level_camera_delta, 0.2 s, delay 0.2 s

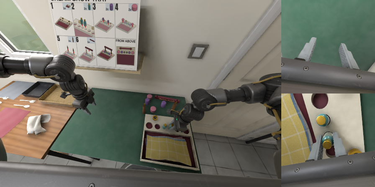R 203 605 243, -25 97 4, 15 0 99, 24. L -302 492 312, 0 100 0, 15 0 99, 55. Base. Head 3 49. Camera 1443, 0 75 66, 100 0 0

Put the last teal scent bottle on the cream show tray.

R500504500500500500477 L500500500 B500500500
